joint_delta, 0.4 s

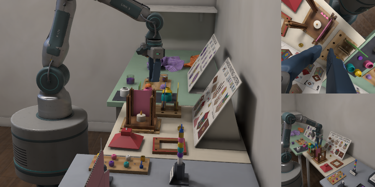R joints 50 8 109 0 63 -20, 315 -344 178, -1 0 -100, 51 86 0, 20. Torso joints 26. Base. Camera -904 -1454 637, 68 66 -30, 70 -71 1

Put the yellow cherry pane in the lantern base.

R426598383502531174500 B500500500
